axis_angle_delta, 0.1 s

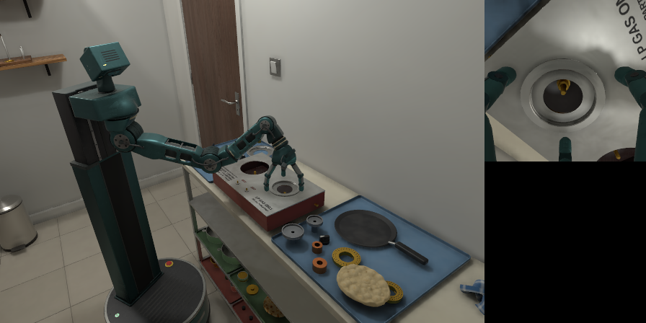R 638 238 117, 0 -1 -100, -100 9 0, 133, tips 0 -75 153, 65 38 153, -64 37 153. Base. Camera 1093 -774 789, -48 75 -46, 86 50 -7

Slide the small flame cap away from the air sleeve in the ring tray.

position: 0.3 -4.3 0.8; rotation: 0.00 -0.01 -1.00 5.3; gripper: 11.7; thumb: 0.0 1.0 0.0; index: -0.8 -0.5 0.0; middle: 0.8 -0.5 0.0
base: 0.0 0.0 0.0
